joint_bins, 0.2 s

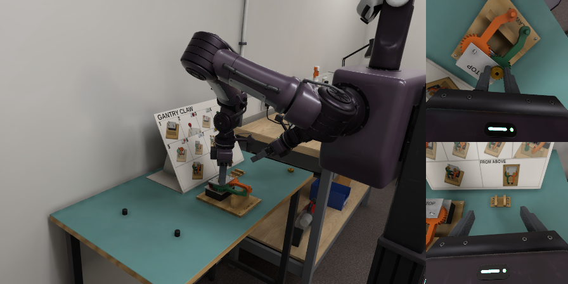R joints 33 55 -66 133 -16 -65 -98, 461 -83 115, 74 20 -64, 26 -97 0, 90. L joints 115 31 -130 111 -57 11 -147, 440 143 88, 0 -1 -100, -73 68 0, 25. Torso joints 737. Base. Camera -265 914 604, 66 -67 -35, -69 -72 6

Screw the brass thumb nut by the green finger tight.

128 128 128 128 128 128 128 209 128 127 128 128 127 128 126 92 128 128 128 128
